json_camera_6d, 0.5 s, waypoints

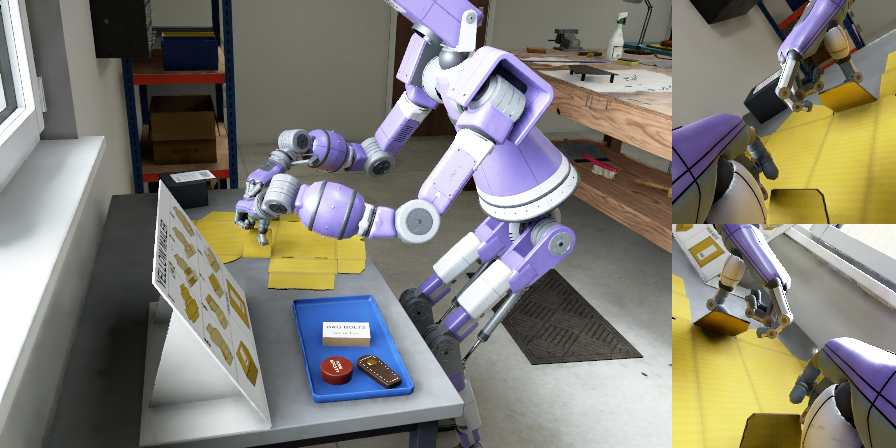R -201 -31 1652, -20 97 16, -57 1 -82, 28, tips 16 17 107, 16 77 108, 6 44 75, -10 40 66. L -202 28 1518, -21 79 58, 58 58 -58, 28, tips 16 -17 107, 16 -77 107, 6 -43 74, -10 -40 66. Base. Camera 655, 2 -92 -39
{"right": {"position": [-0.201, -0.031, 1.652], "rotation": [0.797, 0.257, -0.547, -0.569, 0.014, -0.822], "gripper": 0.028, "thumb": [0.016, 0.017, 0.107], "index": [0.016, 0.077, 0.108], "middle": [0.006, 0.044, 0.075], "ring": [-0.010, 0.040, 0.066]}, "left": {"position": [-0.202, 0.028, 1.518], "rotation": [0.789, -0.215, 0.576, 0.579, 0.576, -0.578], "gripper": 0.028, "thumb": [0.016, -0.017, 0.107], "index": [0.016, -0.077, 0.107], "middle": [0.006, -0.043, 0.074], "ring": [-0.010, -0.040, 0.066]}, "base": [0.000, 0.000, 0.000]}

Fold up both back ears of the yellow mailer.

{"right": {"position": [-0.194, -0.047, 1.680], "rotation": [0.964, 0.162, -0.212, -0.251, 0.279, -0.927], "gripper": 0.029, "thumb": [0.016, 0.016, 0.106], "index": [0.016, 0.077, 0.108], "middle": [0.005, 0.044, 0.074], "ring": [-0.010, 0.040, 0.065]}, "left": {"position": [-0.195, 0.035, 1.484], "rotation": [0.942, -0.065, 0.328, 0.320, 0.461, -0.828], "gripper": 0.028, "thumb": [0.016, -0.017, 0.107], "index": [0.016, -0.077, 0.107], "middle": [0.006, -0.043, 0.074], "ring": [-0.010, -0.040, 0.066]}, "base": [0.000, 0.000, 0.000]}
